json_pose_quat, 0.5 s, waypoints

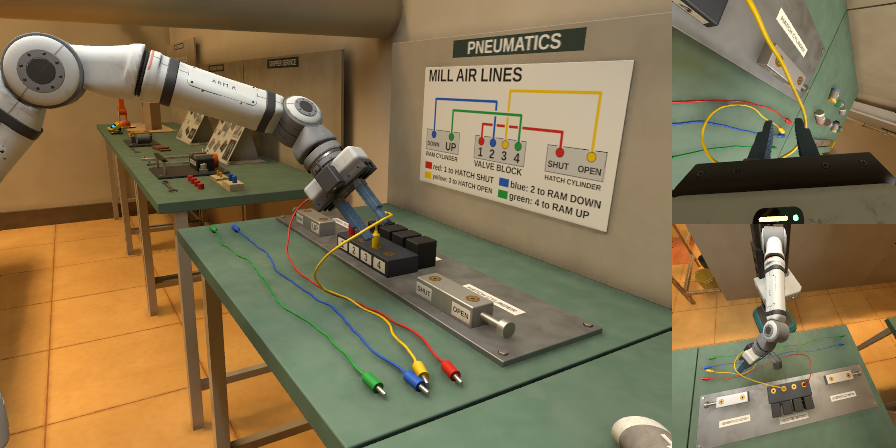R 656 -400 143, 11 -72 -68, 35 -62 71, 29. Camera 101 -917 362, 65 71 -27, 74 -67 1
{"arm": {"position": [0.656, -0.400, 0.143], "rotation": [0.397, 0.899, 0.185, -0.019], "gripper": 0.029}}

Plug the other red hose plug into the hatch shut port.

{"arm": {"position": [0.636, -0.467, 0.129], "rotation": [0.359, 0.864, 0.321, -0.147]}}
